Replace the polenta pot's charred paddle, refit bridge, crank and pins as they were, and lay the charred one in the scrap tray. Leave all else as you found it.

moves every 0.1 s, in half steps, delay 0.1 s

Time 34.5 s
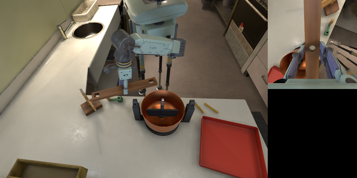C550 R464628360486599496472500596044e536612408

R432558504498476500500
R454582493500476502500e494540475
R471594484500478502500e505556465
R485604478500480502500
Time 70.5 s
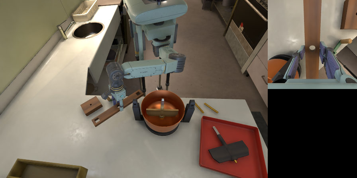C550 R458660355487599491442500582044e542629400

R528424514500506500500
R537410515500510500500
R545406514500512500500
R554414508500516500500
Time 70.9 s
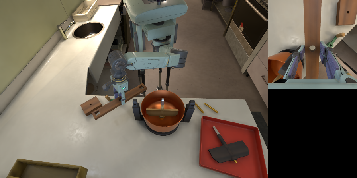C550 R465644358486599492447500585044e544621404

R565422502500520500500
R580442492500526500500
R588460483500530500500
R597478473500534498500
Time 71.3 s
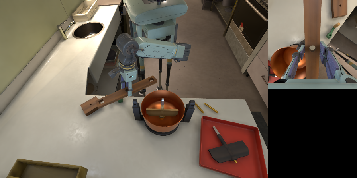C550 R482628357485599494465500594044e551617408

R598492469500534498500
R600504467502536498500e542504510
R598508465502536500500e539498516
R594508468500534500500e533492519
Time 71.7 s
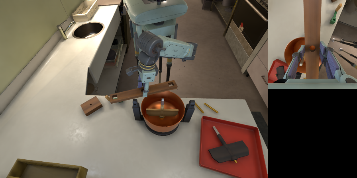C550 R503628350484599499490499600044e559618410

R584508469498530500500e525490517
R567506476500524498500e514490512
R544504483500518498500e505492507
R519502493
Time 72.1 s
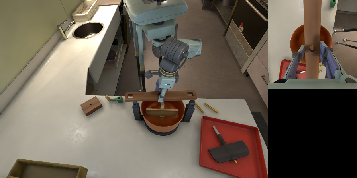C550 R517630345484599502508499600044e563616412

hold
hold
R500498500
hold
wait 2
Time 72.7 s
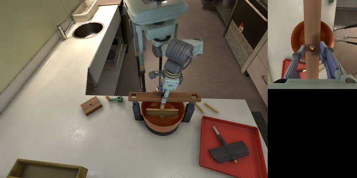C550 R518630345485599502509500600044e563616412

R500508502
R500518502
R500522502
R500522500
R500522500
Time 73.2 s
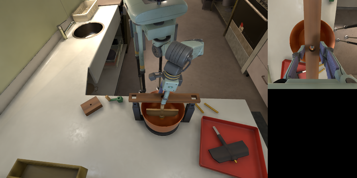C550 R518634345485599502509500600044e566618412

R500524500
R500526500500502498500
R500528500
R500532500500500500500
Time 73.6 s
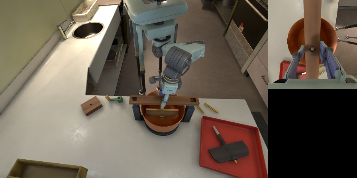C550 R518639345486599501510500600044e569621412

R500536500
R500534500
R500528500
R500518502
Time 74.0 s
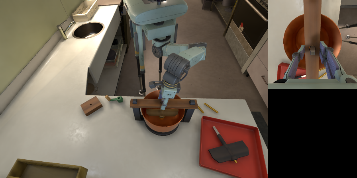C550 R518647345485599502510500600044e572624412

hold
hold
hold
hold
R500500500500500500518
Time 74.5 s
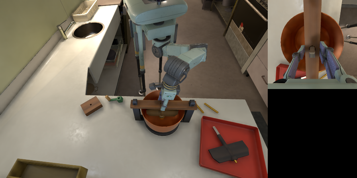C550 R518648345485599502510500600044e573625412

hold
hold
hold
hold
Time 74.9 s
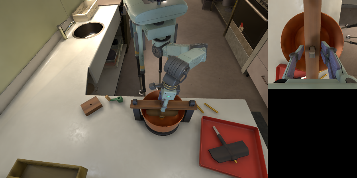C550 R518648345485599502510500600061e573625412

hold
R500490500
R500474500
R498458500
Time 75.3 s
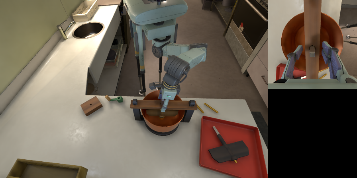C550 R518644345485599502509500600062e572624412

R498446500
R489446506500500498486
R474458516
R452472528499500496500
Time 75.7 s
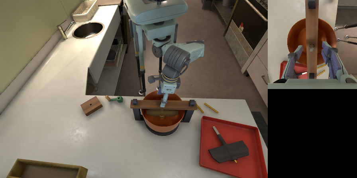C550 R515635347486599501509500600055e566619412

R429482539499500492500
R414496549499502490500
R411518552499502492500
R414538549499500492500
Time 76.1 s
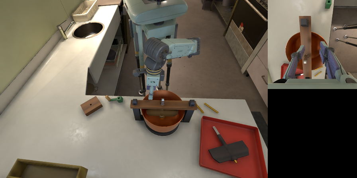C550 R497635357492600500510501599048e561615412

R420552544501500492500
R422562544501500492500
R424564544499500492500
R424564544499502494500e468526473
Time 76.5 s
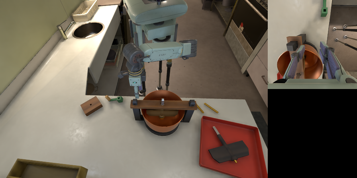C550 R480648367499600500510501599048e556616409

R422564544499502494500e459532468
R423566542501500492500
R424564544499500492500
R424562544499502492500
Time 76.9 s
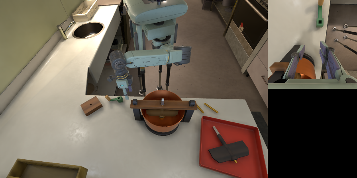C550 R464662376505600499511500599048e546621404

R429560541499502494500
R441552535499500496500
R457536525499500496500
R474520514
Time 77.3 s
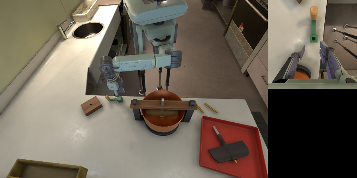C550 R453671382510600499512500599048e535624401

R489508506
hold
hold
hold
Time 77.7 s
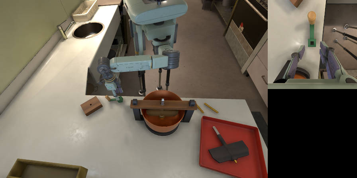C550 R452672383509600499511500599048e534624401

hold
R500514498
R500530498500498500500
R500542498
R502542498
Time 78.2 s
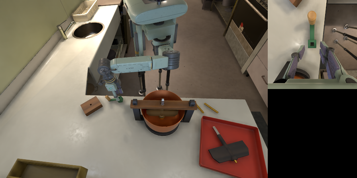C550 R452677383509600499511500599048e534626400

R502538500
R500532500
R500520500
hold
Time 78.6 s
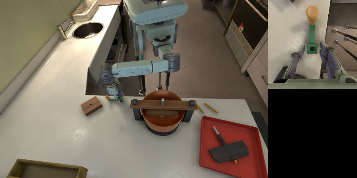C550 R452684382509600499511500599048e535629399

hold
R500500500500500500471
hold
hold
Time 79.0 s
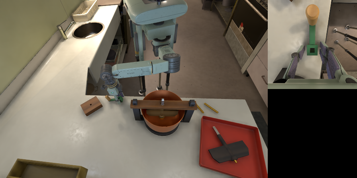C550 R452684382509600499511500599043e535629399

hold
hold
hold
R500496500
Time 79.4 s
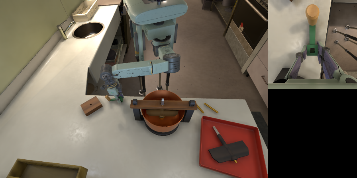C550 R452684382509600499511500599030e535629399

R500484500
R502468498
R515454492500500502500
R530446483501500504500
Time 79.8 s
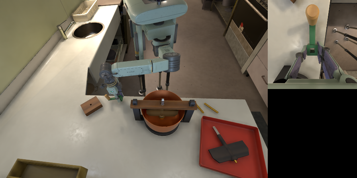C550 R454677381509600499511500599030e535627400

R552438470501498508500
R565432462501498510500
R573430459501500510500
R575426458501500510500
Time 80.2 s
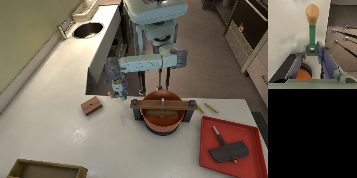C550 R466665375502600500510500599030e547623403

R575426458501500510500
R575426458501500510500
R574426456501498510500
R574428456501498510500
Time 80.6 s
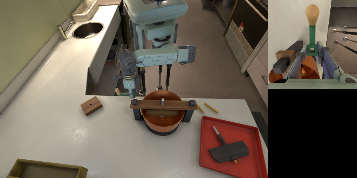C550 R481649366494600501510500600030e557621407

R575432458501500508500
R578432456499500508500
R580442454500498510500
R586452451500498510500
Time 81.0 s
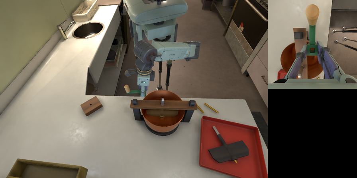C550 R500633355486599501509500600030e562618410

R589468448501500510500
R584478451501500510500
R565488462
R543496475499500504500e505496505
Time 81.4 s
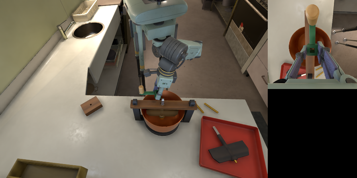C550 R516629346480598502509499600030e564619411

R520498487
hold
R500500500
hold
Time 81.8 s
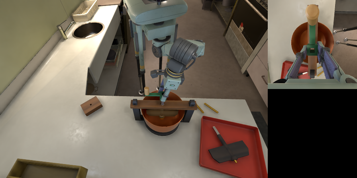C550 R518629345479598502509500600030e564618412

hold
hold
R500508500
R500518500
R500524500
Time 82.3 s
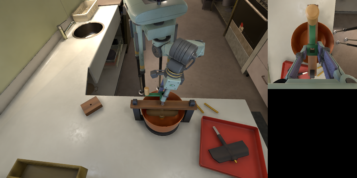C550 R518631345479598502509500600030e566619412

R500522500498500500500
R498522502
R500524500
R500528498
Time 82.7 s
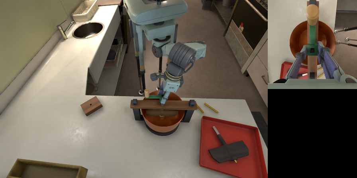C550 R518636345479598501509501600030e569622412

R500530498
R500530500
R500528500
R500526500
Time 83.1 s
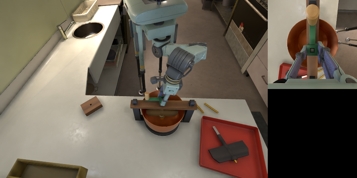C550 R518640345479598501509501600030e572624412

R500524500
R500518500
hold
hold
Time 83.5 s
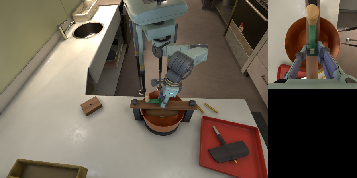C550 R518643345479598500509502600030e573626412

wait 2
R500504500
R500500500
hold
R500500500502500500518
hold
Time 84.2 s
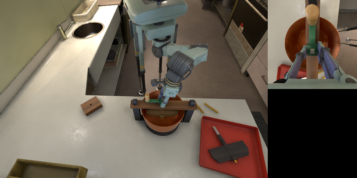C550 R518643345479598501509501600032e573625412

hold
hold
hold
hold
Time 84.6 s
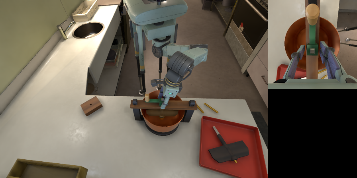C550 R518643345479598501509500600048e573625412

R500498500
R500484500
R498468500
R498452500
R500446502500500498480
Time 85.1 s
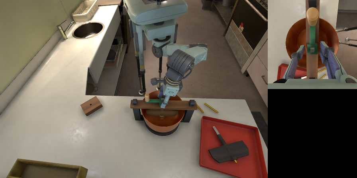C550 R517637345479598501509500600048e570622412

R507458505500502498500
R513478508498504498500
R529502518498510498500
R547520531497514496500
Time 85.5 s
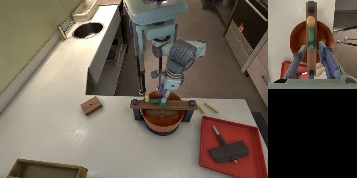C550 R519631347480598501511501599032e570620414

R565534543499520496500
R576540551499524494500
R581544553499528494500
R582546550497528494500e577520557
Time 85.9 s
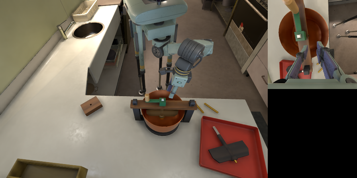C550 R533638356484599502526502597028e586625422

R586552546497528492500e572514564
R585554538499528492500e562516560
R583558528499528494500e551512559
R584562520499528494500e546518554
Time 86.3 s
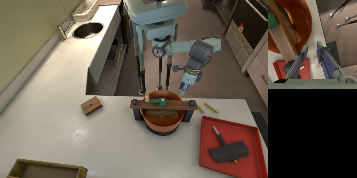C550 R553651365490599502548503588028e600628435

R585564514499528492500e541528544
R586566505497528492500e533516544
R583568500497528492500e528516540
R581566498497526492500e527528530
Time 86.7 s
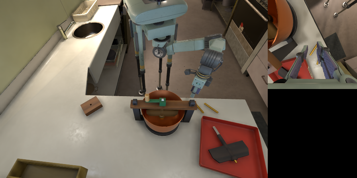C550 R571665367495600502565502576028e607633445

R574564495497526494500e522524527
R570560496499524494500e515506530
R556546498497518494500e511504523
R536528499497512496500e510512513
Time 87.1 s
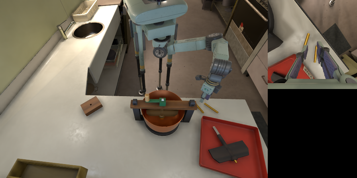C550 R585677367499600501577500564028e611636450

R518514497e505506505
hold
hold
hold
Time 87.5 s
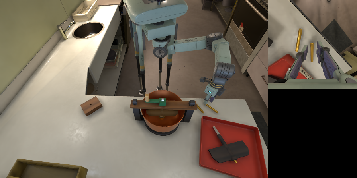C550 R587679366500600500578500562028e612637451

hold
R498514500
R498530500
R500538500
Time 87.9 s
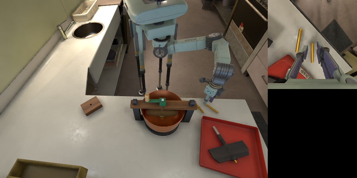C550 R587682366500600500578500562028e612638451

R500534498
R500520498
hold
hold
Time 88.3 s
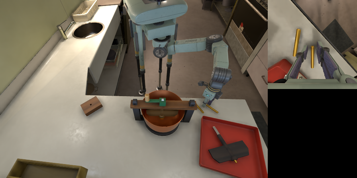C550 R587686366500600500578500563028e613641451

R500500502500500500479
hold
hold
hold
hold
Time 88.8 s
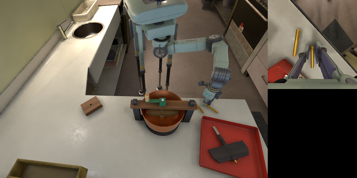C550 R587686366500600500578500563011e613641451

hold
hold
hold
R500492500
R500476500
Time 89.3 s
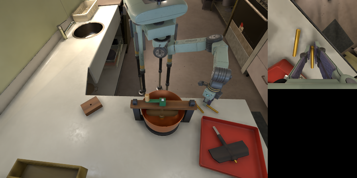C550 R587686366500600500578500563011e613641451

R492462501500504500500
R482452505500512500500
R469446507500522500500
R455442513500530500500
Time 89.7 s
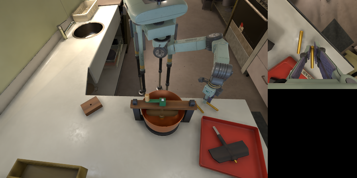C550 R584677367500600500583500556011e611636450

R447440514500534500500
R446438516500538500500
R446436516500538500500
R444436517500538500500
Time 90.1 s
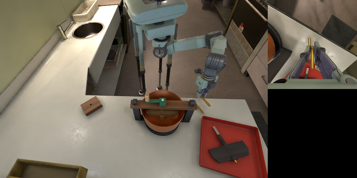C550 R572664370500600500595500532011e608631448

R444436517502538500500
R446438514502538500500
R447440514500536502500
R451444513500534502500
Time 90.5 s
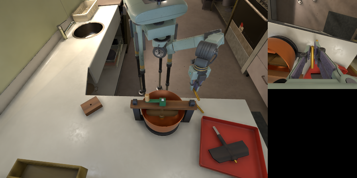C550 R559649374500600500600500502011e604626444

R464458503500524500500
R474472486500516500500
R486486472500508500500
R493494465500504500500
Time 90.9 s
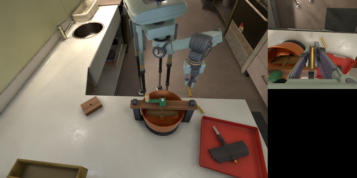C550 R555644371500600501600500491011e599623439

R496498472
R498500484
hold
hold
